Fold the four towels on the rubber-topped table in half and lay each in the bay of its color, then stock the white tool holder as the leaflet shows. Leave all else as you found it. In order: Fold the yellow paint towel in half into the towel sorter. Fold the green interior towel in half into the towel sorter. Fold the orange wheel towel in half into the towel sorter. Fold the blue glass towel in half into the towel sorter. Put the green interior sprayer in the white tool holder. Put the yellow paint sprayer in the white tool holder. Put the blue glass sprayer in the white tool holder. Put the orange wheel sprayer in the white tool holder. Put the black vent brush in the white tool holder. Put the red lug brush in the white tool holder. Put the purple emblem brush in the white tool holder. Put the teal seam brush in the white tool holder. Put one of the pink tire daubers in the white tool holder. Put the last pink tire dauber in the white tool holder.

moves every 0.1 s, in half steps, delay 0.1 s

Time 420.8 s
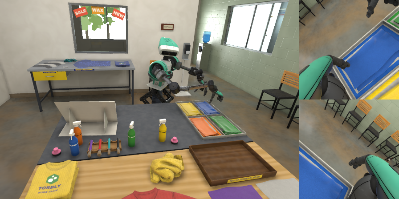C524 R664668627502600508594495534096t515488623i523606624m506606625r490540566l479539559e565641640 L638664670467593487406466498096t515512623i523398625m506394625r490460566l478461560e637631759

R494496499 B477484507
B472480509
B467477511
B463474512
B459472513
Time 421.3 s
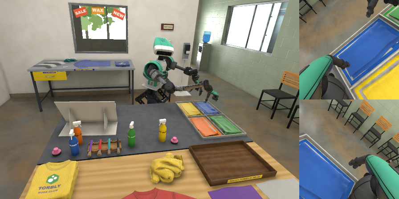C524 R652668629502600508593495537096t515488623i523606624m506606625r490540566l479539559e552641638 L624664671467593486406466495096t515512623i523398625m506394625r490460566l478461560e621631760

B456469514
B454468515
B453467516
B452466516
B453466515
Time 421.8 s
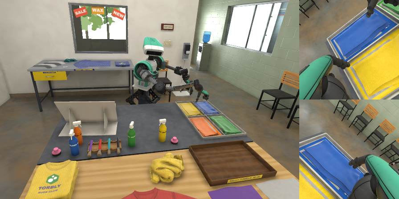C524 R629668631502600508591495542096t515488623i523606624m506606625r490540566l479539559e530641635 L599664671468593484406466490096t515512623i523398625m506394625r490460566l478461560e592631760

B454467515
B455468515
B457470514
B461473513
B465475512
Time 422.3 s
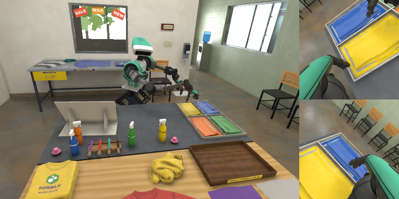C524 R605668631501600508588495547096t515488623i523606624m506606625r490540566l479539559e506641629 L573664669469593483407466485096t515512623i523398625m506394625r490460566l478461560e561631758

B469478510
B474482508
B479486506
B485490505
B491494503
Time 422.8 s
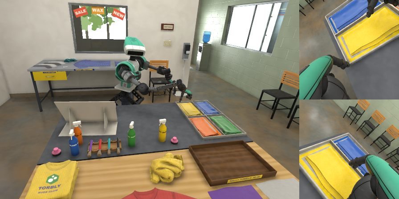C524 R590668630501600508587495550096t515488623i523606624m506606625r490540566l479539559e492641625 L557664668470594481408467482096t515512623i523398625m506394625r490460566l478461560e542631756

hold
hold
hold
hold
hold
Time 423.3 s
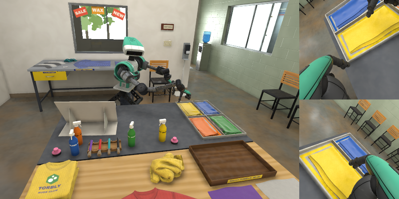C524 R589668630501600508586495550096t515488623i523606624m506606625r490540566l479539559e489641625 L555664668470593481408466481096t515512623i523398625m506394625r490460566l478461560e539631755

hold
hold
hold
R496496494500502500500t500501501i500498501m500499500
R490492487498504499500t500502501i500497501m500497500
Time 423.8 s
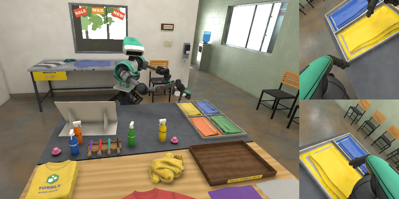C524 R589668630501600508586495550096t515488623i523606624m506606625r490540566l479539559e489641625 L555664667470593481408466481096t515512623i523398625m506394625r490460566l478461560e539631755

R483484476496508499500t500504501i500496501m500498500
R476478467496510500500t500514503i500492502m500493501r500501498l500500498
R470474456494512500500t500504501i500502499m500499500r499500500l500499500
R465470448494516500500t500511502i500501500m500494500r500500499l500500499
R459466439492518499500t500496499i501507498m500499499r500500501l500500501
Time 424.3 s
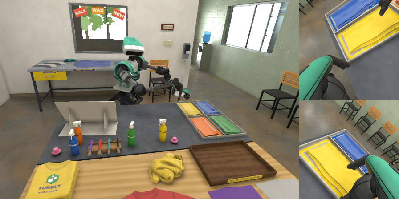C524 R584664623502600504590496544085t515497625i523595627m506601626r490540565l479539558e484642620 L555664668470593481408466481096t515512623i523398625m506394625r490460566l478461560e539631755

R455462433492520499500t500499500m500499500
R450460429491522501500t500513502i500496501m500493501r500500499l500500499
R447458426489522500500t499499499i500501499m500498500r500500501l500500501
R445460421489522500500i500502498
R444460418489522500500t500493497i500504498m500500499
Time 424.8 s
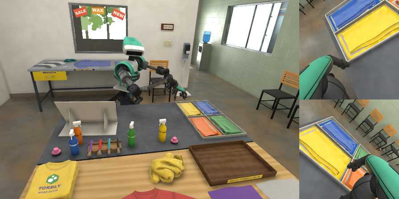C524 R571653605503600495597499526075t515505627i523595627m506595626r490540565l478539559e472639611 L555664667470593481408466481096t515512623i523398625m506394625r490460566l478461560e539631755

R441460419489520500500t500499499i500504498
R441462421489520500500t500503500i501502498m500497500
R443466422489518500500t500505501i501501499m500497500l501500499
R444470424489518500500t501516501i500499500m500492500r500500497l501500497
R444476429492516499500t500500499i500503499m500498500r500500499l501500500e452476481
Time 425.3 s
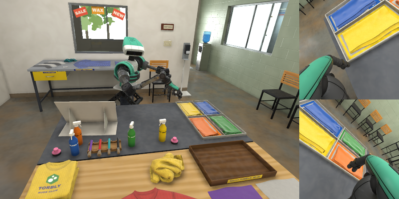C524 R554643583501599485600500507079t515500625i524596626m506594625r490540566l479539560e459634604 L555664667470593481408466481096t515512623i523398625m506394625r490460566l478461560e539631755

R447482432491512501500t500499499i500498499m500499500r500500501l500500501e453476484
R448482435491510501500t500499500i500498500m500499500r500500501
R445488438491508501500t500513500i500497501m500492500r500500498l500500498
R443490437491508501500t500501500i500500499m500499500r499500500l501500500
R441488436491508501500t500498499i500496499m500499500r500500501l500500501
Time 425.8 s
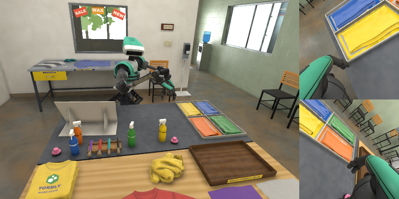C524 R539638565499597477600500496067t515508625i524594627m506587625r490540565l479539559e446629600 L555664667470593481408466481096t515512623i523398625m506394625r490460566l478461560e539631755

R439488436491508501500t500500499i500501500m500499500l500500501
R437490437491508501500t500512499i500500501m500493499r500500498l500500498
R435492436491506501500t499500500i500499499m500499500r499500500l501500500
R435492436491506501500t500497500i500492499m500500501r500500501l500500501
R438492439491506501500i500492499l500500501e439400508
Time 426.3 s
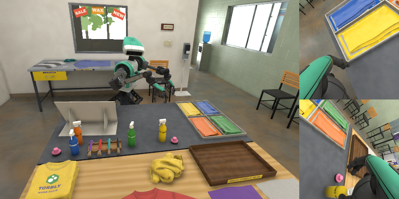C524 R522636547496595469599500489058t515515624i524592626m506582625r490540565l479539558e431620599 L555664667470593481408466481096t515512623i523398625m506394625r490460566l478461560e539631755

R439490442491504501500t501506500i500503500m500496500r501500500
R438490439492506499500t500501500i500498500m500498499
R442494441493506502500t500504500i500496500m500498499
R445498444493504502500t500513499i500489500m500494499r499500498l500500498
R449498448496504500500t500501500i500498500m500498500r499500500l501500500
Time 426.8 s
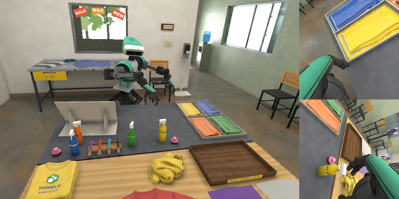C524 R504633531493592462599500483055t515513624i524586625m506581625r491540566l479539560e420602603 L555664668470593481408466481096t515512623i523398625m506394625r490460566l478461560e539631755

R454496454496504500500t500499500i500499500l500500501
R458500458496502500500t500495501i500498500m500501501r500500501l500500501
R462502459496502500500
R464508460497502501500t500499500
R464514460
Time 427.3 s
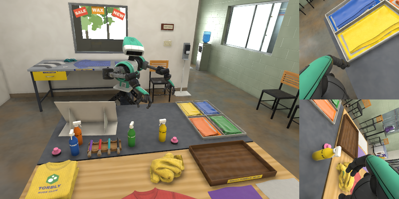C524 R491633518492591458598499481049t515515625i524580625m506579625r490540566l478539560e418601603 L555664668470593481408466481096t515512623i523398625m506394625r490460566l478461560e539631755

R466518461497502501500i500499500m500499500
R468522462
R467526464497502501500t500501500
R470528467i500499500
R473526470
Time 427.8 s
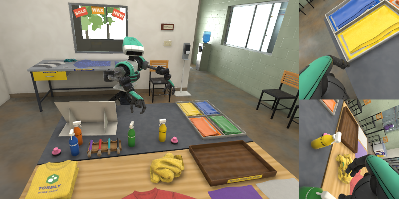C524 R482639508491590457598500479048t515515624i524578626m506578626r490540566l478539560e420605602 L555664667470593481408466481096t515512623i523398625m506394625r490460566l478461560e539631755

R478522474497500501500t500501500m500499500
R483520478
R487516484t500505500i500497500m500497500
R491510490t500501500i500499500m500499500
hold
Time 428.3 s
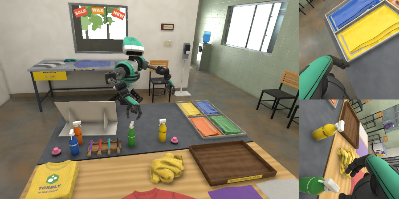C524 R476645501491589456598500479044t515517624i524577626m506577626r490540566l478539560e424610601 L555664667470593481408466481096t515512623i523398625m506394625r490460566l478461560e539631755

Rm500501500
hold
hold
R498502499i500499500m500499500
R497506497t500501500
R495510496500502500500t500505499i500497499m500497499r500500499l500500499
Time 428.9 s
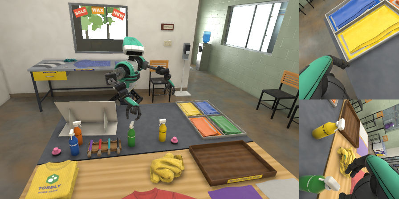C524 R475646501490589456598500479044t515517624i524576626m506576626r490540566l478539560e424611601 L555664667470593481408466481096t515512623i523398625m506394625r490460566l478461560e539631755

R495512496t500502500i500498500m500498500r500500501l501500500
R493512495t500504500i500498500m500498500r500501500
R495514496t500500501r500500501
R498514499t500504500i500498500m500497500r500500499
R500516500t499500500i500499500m500499500r500499500
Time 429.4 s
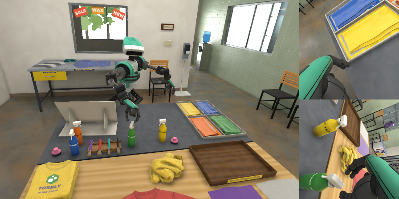C524 R474649500490589456598500478037t515521624i524573625m506573625r490540566l479539560e424611601 L555664667470593481408466481096t515512623i523398625m506394625r490460566l478461560e539631755

R500516500t500499500r500501500
R499518502t500499500r500500501
R499516502
R500516500
R500514500t500505499i500498499m500497499r500500499
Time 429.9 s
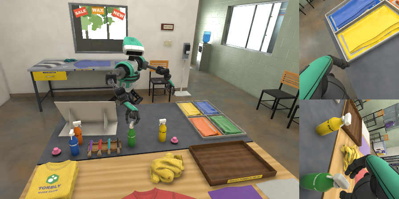C524 R474654500490589456598500478036t515521624i523572625m506572625r490540567l479539560e424611601 L555664667470593481408466481096t515512623i523398625m506394625r490460566l478461560e539631755

R500514500t500502500i500498500m500498500
R500508500t500506499i500497500m500497499l500500499
R502506501t501514497i499493499m500494498r500500497l500500498
Rt500498500i500500501m500500501r500500501l500500501
R499500502m500502501r500500501l500500501
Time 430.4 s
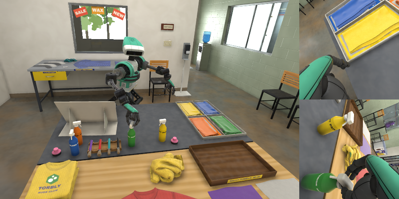C524 R474657499490589456598500478020t516532623i523566625m506567624r490540564l479539558e424611601 L555664667470593481408466481096t515512623i523398625m506394625r490460566l478461560e539631755

Ri501503501
Rt500497501
Rt500502500i500498499m500498500
Rt500505500i500495499
Rt500502500i500497500
Rt500502500i500499500m500499500
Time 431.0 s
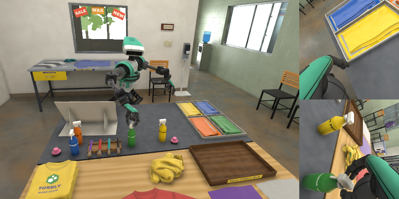C524 R474657500490589456598500478027t515526624i524567625m506568625r490540566l479539560e424611601 L555664667470593481408466481096t515512623i523398625m506394625r490460566l478461560e539631755

Rt501512497i499495498m500494498r500501498l500500498
Rt500501500i500499500m500499500r500501500l501500500
Rt501509498i499495499m500496499r500500499l500500499
Rt501513496i499492498m500494498r500500497l500500498
Rt502517494i499491497m500492497l501500497
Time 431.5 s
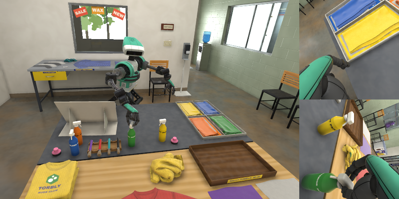C524 R474657500490589456598500478017t516532623i523563625m506565624r490541565l479539559e424611601 L555664667470593481408466481096t515512623i523398625m506394625r490460566l478461560e539631755

Rt502519493i499489497m500492497r500500497l501501497
Rt502519492r500500497
Rt502521492i498487496m499490496l500500498
Rt502522492i498486496m499489496r500500497l500500498
Rl500501498
Rt502523491r500501497l500501498
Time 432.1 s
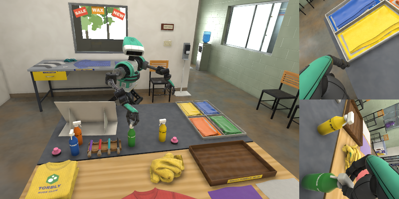C524 R474657500490589456598500478012t516534623i523561625m506562624r490540559l479540554e424611601 L555664667470593481408466481096t515512623i523398625m506394625r490460566l478461560e539631755

hold
hold
Ri498487495r499501499l500501499
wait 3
R500496500
R499494502
R499488502
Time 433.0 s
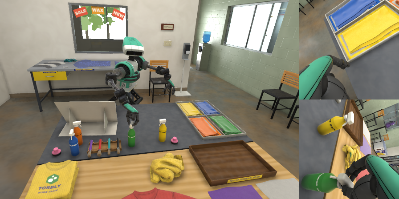C524 R474657500490589456598500478012t516534623i523561625m506562624r490542556l478542551e424611601 L555664667470593481408466481096t515512623i523398625m506394625r490460566l478461560e539631755

R499482504
R498478506
R498476506
R500476506
R500476506
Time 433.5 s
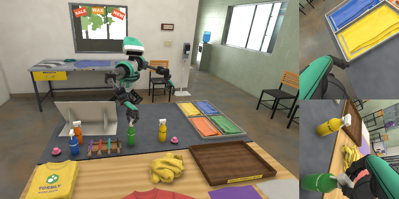C524 R474652500490589456598500478012t516534623i523561625m506562624r490542556l478542551e422609601 L555664667470593481408466481096t515512623i523398625m506394625r490460566l478461560e539631755

R498478506
R498482506
R500486504
R499490502
R499494502
